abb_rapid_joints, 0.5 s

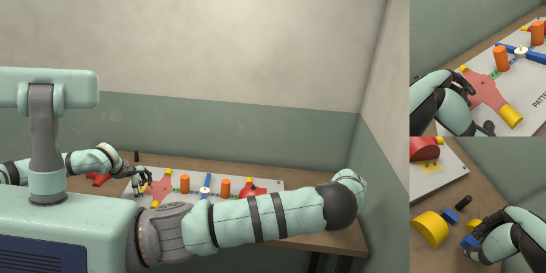R joints 77 107 -95 80 141 -35 -20, 477 -616 52, 1 -1 -100, 100 -1 1, 10, tips 13 28 104, 18 50 105, 4 50 105. L joints 71 33 -56 112 65 -90 110, 488 -60 59, -6 -40 -92, -98 17 -1, 31, tips 13 -8 93, 13 -68 92, 5 -37 62. Torso joints 194. Base. Camera -466 -357 760, 89 11 -45, 14 -99 4
T_ROB_R: MoveAbsJ [77.0,107.4,-95.3,80.4,141.1,-35.1,-20.0], vmax, fine, tool0;
T_ROB_R: g_MoveTo 10.0;
T_ROB_R: Set_thumb [13.2,27.6,104.4];
T_ROB_R: Set_index [17.8,50.2,105.2];
T_ROB_R: Set_middle [3.5,50.2,105.2];
T_ROB_L: MoveAbsJ [70.9,32.7,-56.0,112.5,65.1,-89.7,110.4], vmax, fine, tool0;
T_ROB_L: g_MoveTo 31.3;
T_ROB_L: Set_thumb [13.2,-8.5,93.4];
T_ROB_L: Set_index [12.9,-67.9,92.2];
T_ROB_L: Set_middle [5.4,-36.9,61.9];
Set_torso [193.7];
Set_base [0.0,0.0,0.0];

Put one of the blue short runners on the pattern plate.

T_ROB_R: MoveAbsJ [84.2,109.0,-87.3,97.5,112.3,-43.5,18.6], vmax, fine, tool0;
T_ROB_R: g_MoveTo 0.0;
T_ROB_R: Set_thumb [14.1,41.2,99.8];
T_ROB_R: Set_index [16.7,41.4,101.8];
T_ROB_R: Set_middle [4.0,45.8,103.3];
T_ROB_L: MoveAbsJ [71.7,41.6,-52.6,104.7,79.6,-75.7,72.9], vmax, fine, tool0;
T_ROB_L: g_MoveTo 23.9;
T_ROB_L: Set_thumb [13.7,-15.5,89.7];
T_ROB_L: Set_index [14.0,-62.2,90.3];
T_ROB_L: Set_middle [5.5,-36.9,59.9];
Set_base [-0.1,0.1,0.0];
